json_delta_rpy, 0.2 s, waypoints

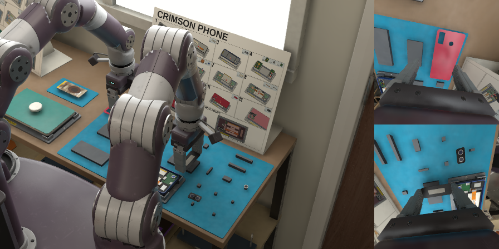R 453 -80 48, 1 0 -100, -100 2 -1, 71. L 524 175 68, 0 -1 -100, 100 -2 0, 84. Base. Camera -397 -586 1066, 63 38 -67, 52 -85 1

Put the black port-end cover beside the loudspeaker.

{"right": {"position": {"x": -46.1, "y": 9.3, "z": 0.7}, "rotation": {"roll": 0.0, "pitch": 0.2, "yaw": 0.5}, "grip": 0.73}, "left": {"position": {"x": 0.3, "y": 0.2, "z": -0.1}, "rotation": {"roll": 0.0, "pitch": -0.1, "yaw": 0.0}}}
